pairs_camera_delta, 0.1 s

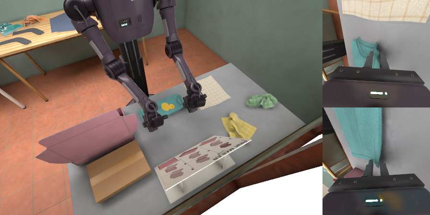R -101 102 977, -36 14 92, 41 91 2, 18. L 166 -18 1042, -21 8 97, 40 91 1, 18. Base. Camera 885, -4 -56 -83

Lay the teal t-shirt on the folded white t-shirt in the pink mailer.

R: position x=+2 y=+2 z=-4 rotation rx=-0.6 ry=+0.2 rz=-0.1 | L: position x=+3 y=+2 z=-4 rotation rx=-0.6 ry=+0.2 rz=-0.1
